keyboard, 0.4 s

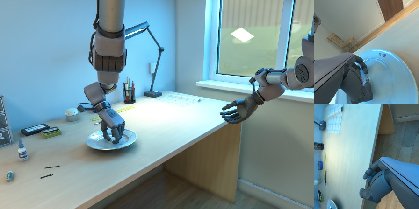R 298 332 978, -98 17 -13, 7 84 55, 27, tips 15 26 124, 22 68 126, 5 68 125, -13 68 122, -33 69 110. L -192 412 848, 0 100 0, -81 0 59, 11, tips 15 -27 108, 22 -64 110, 5 -43 72, -11 -40 64, -27 -38 57. Base. Camera 430, -1 29 96, 100 2 0

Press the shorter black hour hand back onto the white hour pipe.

L> a1 r14 s1 x1
